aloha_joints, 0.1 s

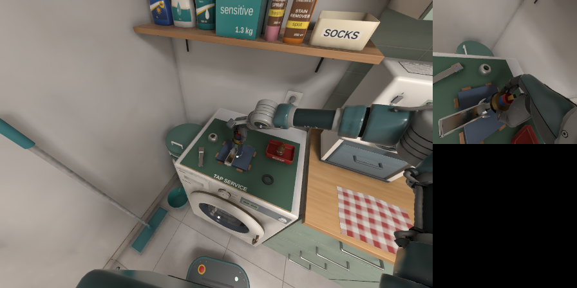R joints 102 30 -115 98 -112 43 -127, 598 3 136, -1 0 -100, 88 47 0, 40, tips 14 21 124, 24 77 125, 6 75 125, -10 40 61, -21 40 55. Torso joints 742. Base. Head 12 48. Camera 132 12 602, 65 14 -75, 20 -98 0
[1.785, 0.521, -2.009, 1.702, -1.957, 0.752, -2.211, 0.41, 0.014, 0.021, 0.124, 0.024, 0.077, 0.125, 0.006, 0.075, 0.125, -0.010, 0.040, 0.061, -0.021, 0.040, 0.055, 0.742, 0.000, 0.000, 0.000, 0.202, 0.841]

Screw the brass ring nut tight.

[1.747, 0.440, -1.951, 1.717, -2.124, 1.083, -1.681, 0.25, 0.017, 0.044, 0.118, 0.022, 0.063, 0.123, 0.006, 0.063, 0.122, -0.010, 0.040, 0.058, -0.021, 0.040, 0.054, 0.743, 0.000, 0.000, 0.000, 0.202, 0.841]
